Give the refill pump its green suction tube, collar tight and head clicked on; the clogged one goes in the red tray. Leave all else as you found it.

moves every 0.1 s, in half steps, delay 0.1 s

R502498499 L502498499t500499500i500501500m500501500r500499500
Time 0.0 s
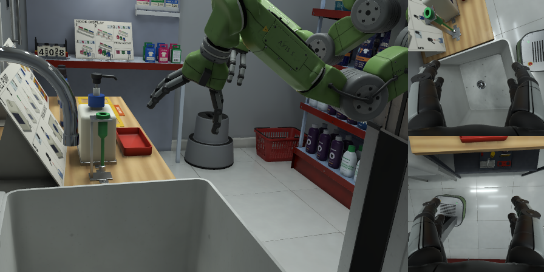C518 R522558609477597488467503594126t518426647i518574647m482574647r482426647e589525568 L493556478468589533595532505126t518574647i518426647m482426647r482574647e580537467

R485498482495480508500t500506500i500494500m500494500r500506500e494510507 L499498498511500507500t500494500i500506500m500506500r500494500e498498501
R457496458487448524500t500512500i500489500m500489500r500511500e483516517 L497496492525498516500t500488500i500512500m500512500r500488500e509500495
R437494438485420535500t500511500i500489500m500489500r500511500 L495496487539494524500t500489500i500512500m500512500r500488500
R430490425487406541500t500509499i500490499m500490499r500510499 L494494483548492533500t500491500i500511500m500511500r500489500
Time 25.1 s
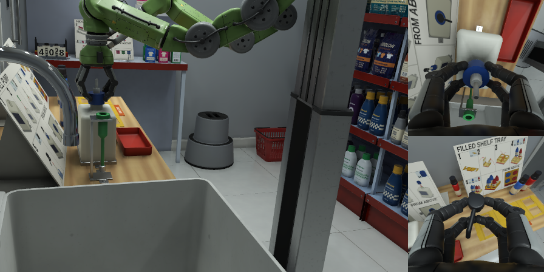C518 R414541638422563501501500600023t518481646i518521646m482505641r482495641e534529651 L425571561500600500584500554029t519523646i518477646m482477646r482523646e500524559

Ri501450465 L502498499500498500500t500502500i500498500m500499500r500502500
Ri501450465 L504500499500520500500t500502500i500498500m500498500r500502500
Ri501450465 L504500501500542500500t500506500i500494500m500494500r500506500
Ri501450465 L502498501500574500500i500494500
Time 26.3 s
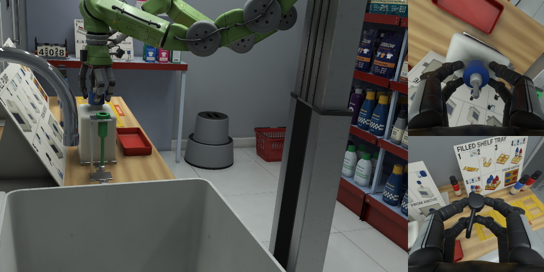C518 R414541638422563501501500600023t518481646i518521646m482505641r482495641e534529651 L425571561500600500553500415045t519531646i518469646m482469647r482531647e501523559

Ri501450465 L502498501500614500500
Ri501450465 L502498501500612500500
Ri501450465 L502498499500612500500
Ri501450465 L502498499500614500500
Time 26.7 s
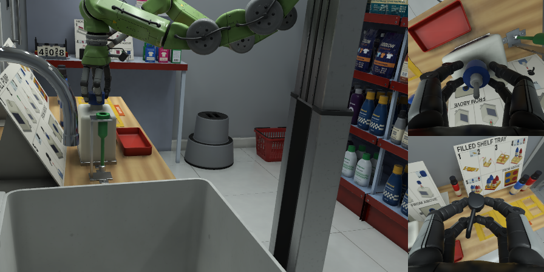C518 R414541638422563501501500600023t518481646i518521646m482505641r482495641e534529651 L424571561500600500472500404045t519531646i518469646m482469647r482531647e501521559

Ri501450465 L504498501500614500500
Ri501450465 L504498501500614500500
Ri501450465 L502498499499612502500
Ri501450465 L502498499500612500500
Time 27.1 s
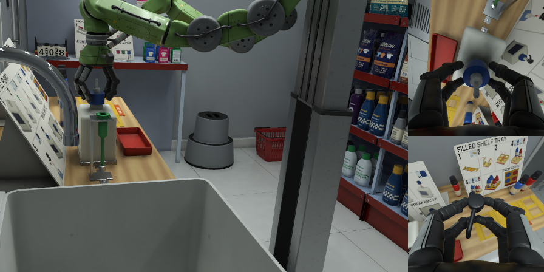C518 R414541638422563501501500600023t518481646i518521646m482505641r482495641e534529651 L425571561500600500410500456045t519531646i518469646m482469647r482531647e501519559

Ri501450465 L502498499500614500500
Ri501450464 L502498501500614500500
L504500499500612500500
L504498499500612500500
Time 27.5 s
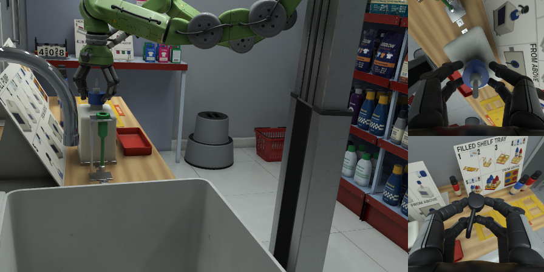C518 R414541638422563501501500600023t518481646i518521646m482505641r482495641e534529651 L424571561500600500407500537045t519531646i518469646m482469647r482531647e501517559

L502498499500614500500
L502498501500614500500
L502498501500612500500
L502498499502612501500
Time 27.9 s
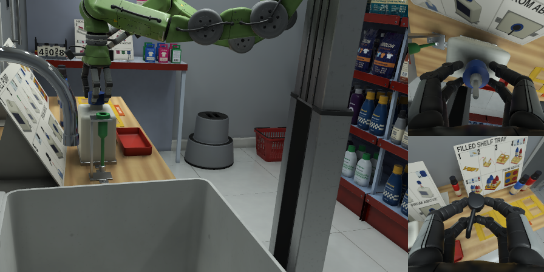C518 R414541638422563501501500600023t518481646i518521646m482505641r482495641e534529651 L425571561500600500465501594045t519531646i518469646m482469647r482531647e502514559

L504498499502608501500t500498500i500502500m500503500r500497500
L504498499500586500500t500496500i500505500m500505500r500495500
L502498501500560500500m500505500r500495500
L502498501500530500500t500496500i500505500m500505500r500495500
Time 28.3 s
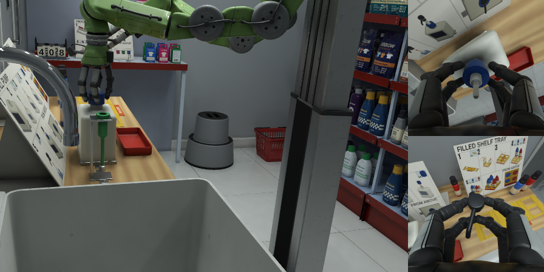C518 R414541638422563501501500600023t518481646i518521646m482505641r482495641e534529651 L425571561500600500534500594040t519528646i518472646m482473647r482528647e502512559

L502498499499510502500t500496500i500504500m500505500r500495500
Li500504500
Lt500499500i500503499m500504499r500496499
L502498501500496500500t500491498i500515496m500515495r500484495
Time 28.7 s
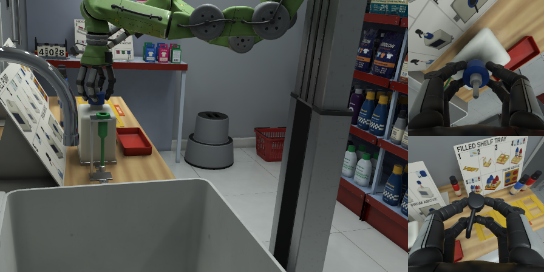C518 R414541638422563501501500600023t518481646i518521646m482505641r482495641e534529651 L425571561500600500542501591032t519524646i518476647m482476647r482524647e502512559

L502498501500480500500t500483494i500525490m500526489r500474489
L502498501500458500500t500481493i500528489m500529488r500471488
L502496501500428500500t500485494i500524490m500525490r500475490
L502496501500402500500t499491497i500516495m500517494r500483494
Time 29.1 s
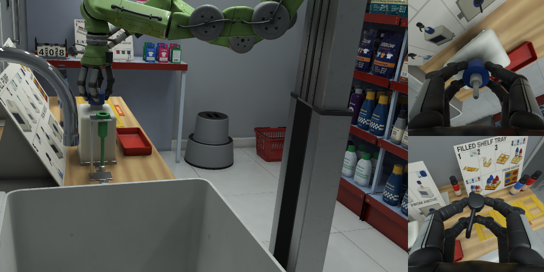C518 R414541638422563501501500600023t518481646i518521646m482505641r482495641e534529651 L425571561500600500522500598028t519522646i518478646m482478646r482522646e502513559

L502496501500390500500t499490497i500516494r500482494
L502496501500386500500t499489496i500518494m500519493r500481493
L502496501499388502500t500487495i500519493m500521492r500479492
L502496501499388502500m500520492
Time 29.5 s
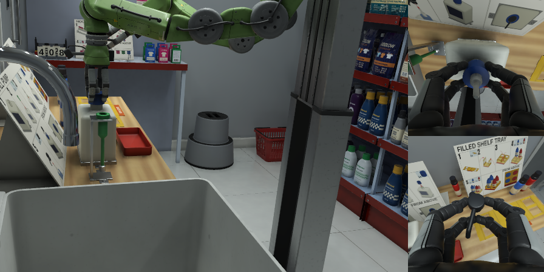C518 R414541638422563501501500600023t518481646i518521646m482505641r482495641e534529651 L425571561500600500445500583028t519523646i518478646m482478646r482522646e502516559

L502496501500386500500t500488496m500520493
L502496501500388500500
L502496501500388500500
L502494501500388500500
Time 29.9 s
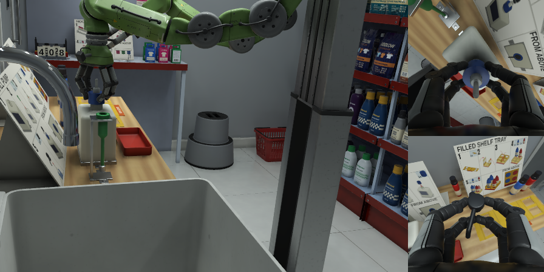C518 R414541638422563501501500600023t518481646i518521646m482505641r482495641e534529651 L425571561500600500401500516028t519522646i518478646m482478646r482522646e501518559

L502494499500388500500
L502496499499386502500
L502494499499386502500i500518493m500519493r500480493
L502494501500388500500
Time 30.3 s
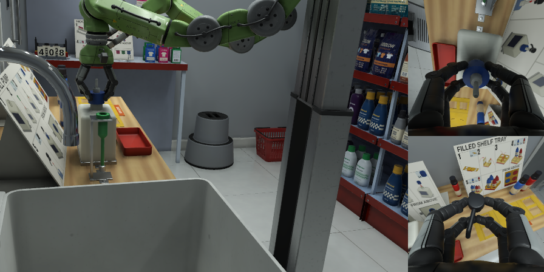C518 R414541638422563501501500600023t518481646i518521646m482505641r482495641e534529651 L425571561500600500422500437028t519522646i518478646m482478646r482522646e501521559

L502494501500388500500
L502494499500386500500
L502494499500386500500
L502494499500388500500
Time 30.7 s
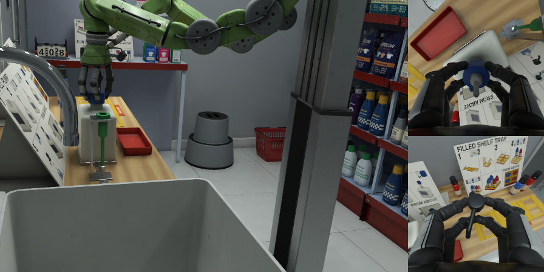C518 R414541638422563501501500600023t518481646i518521646m482505641r482495641e534529651 L425571561500600500494500400028t519522646i518478646m482478646r482522646e501522559

L504494499499388502500
L504494499499388502500
L504494501500386500500
L504494501500388500500
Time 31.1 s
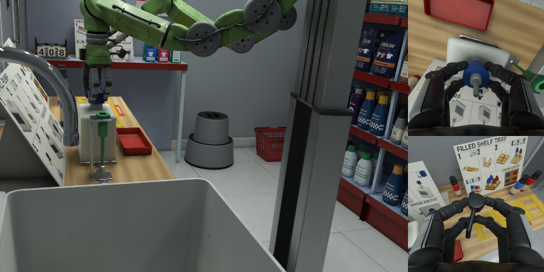C518 R414541638422563501501500600023t518481646i518521646m482505641r482495641e534529651 L424570561500600500569500428028t519522646i518478646m482478646r482522646e501523559

L504498499500388500500
L502500499502388501500
L502498499502386501500
L502498499500392500500
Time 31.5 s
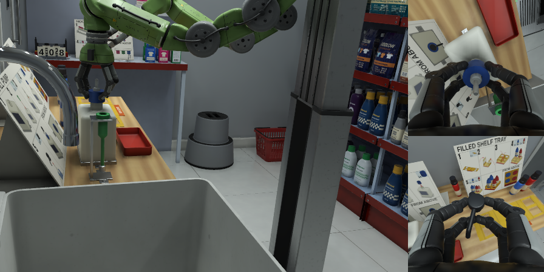C518 R414541638422563501501500600023t518481646i518521646m482505641r482495641e534529651 L424570561500600500600500502028t519522646i518478646m482478646r482522646e500524559

L502498499500414500500
L504496501500442500500
L504480501500470500500
L504464501
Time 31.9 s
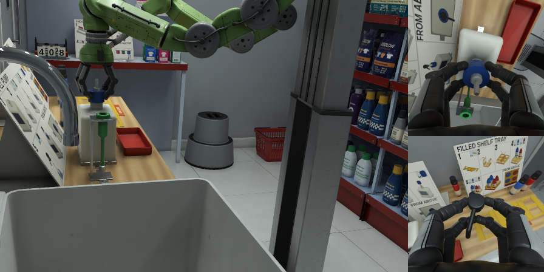C518 R414541638422563501501500600023t518481646i518521646m482505641r482495641e534529651 L425569561500600500584500555028t519522646i518478646m482478646r482522646e500524559

L502458499499504502500t499491497i500515495m500516495r500483494
L502462499500514500500t499493498i500511497m500512496r500487496
L502466499500538500500
L502468499500566500500t500492497i500512496m500513496r500486495
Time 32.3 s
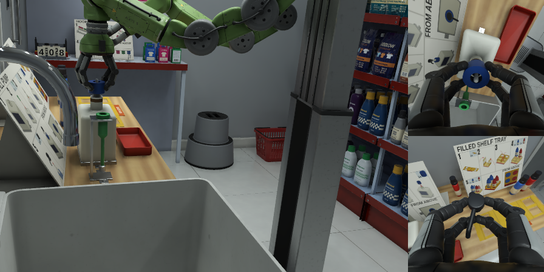C518 R414541638422563501501500600023t518481646i518521646m482505641r482495641e534529651 L424562561500600500587500550029t519523646i518478646m482478646r482522646e499521559

L504468499500590500500t500491497i500514495m500515495r500485495
L504466499498602499500t500490496i500516494m500517494r500483494
L503466497498606499500t500488496i500519493m500520493r500480493
L504470495501608498500t500487495i500520493m500521492r500478492
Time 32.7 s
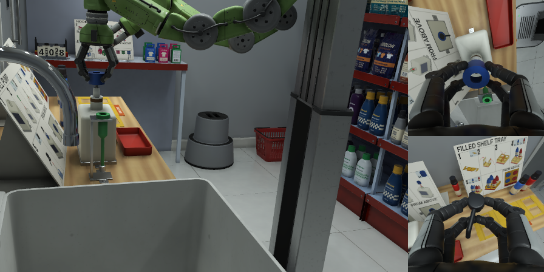C518 R414541638422563501501500600023t518481646i518521646m482505641r482495641e534529651 L425555561499600500599501486028t519523646i518478646m482478646r482522646e498517559

L503474490501608498500t499486495i500521492m500522492r500477491
L502480486500608500500
L501484482500608500500
L503490478498608499500
